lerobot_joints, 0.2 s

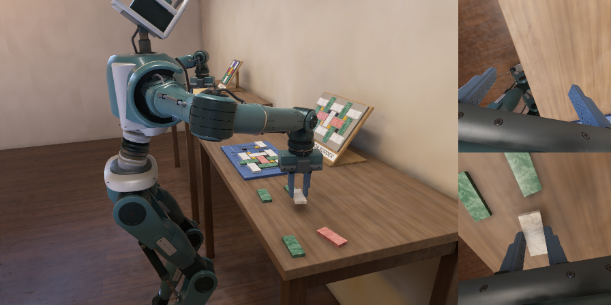R joints 105 80 -117 111 -92 77 -45, 384 -401 51, 0 0 -100, 97 -25 0, 29. L joints 129 99 -116 127 -87 104 -90, 293 411 152, 0 0 -100, 86 -50 0, 110. Torso joints 401. Base. Camera -15 -1125 485, 25 90 -36, 96 -28 -3
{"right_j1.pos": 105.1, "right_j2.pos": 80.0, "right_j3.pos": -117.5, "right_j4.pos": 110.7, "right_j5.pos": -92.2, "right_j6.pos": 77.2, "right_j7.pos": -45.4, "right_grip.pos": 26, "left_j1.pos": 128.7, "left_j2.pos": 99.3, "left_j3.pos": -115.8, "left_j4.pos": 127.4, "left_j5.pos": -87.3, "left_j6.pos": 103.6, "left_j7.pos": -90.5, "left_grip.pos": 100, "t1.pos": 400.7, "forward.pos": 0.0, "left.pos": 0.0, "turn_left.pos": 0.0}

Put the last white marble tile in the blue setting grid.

{"right_j1.pos": 103.6, "right_j2.pos": 74.8, "right_j3.pos": -115.9, "right_j4.pos": 116.5, "right_j5.pos": -92.8, "right_j6.pos": 77.0, "right_j7.pos": -36.1, "right_grip.pos": 1, "left_j1.pos": 128.7, "left_j2.pos": 99.3, "left_j3.pos": -115.8, "left_j4.pos": 127.4, "left_j5.pos": -87.3, "left_j6.pos": 103.5, "left_j7.pos": -90.5, "left_grip.pos": 100, "t1.pos": 400.7, "forward.pos": -0.1, "left.pos": -0.3, "turn_left.pos": 0.0}
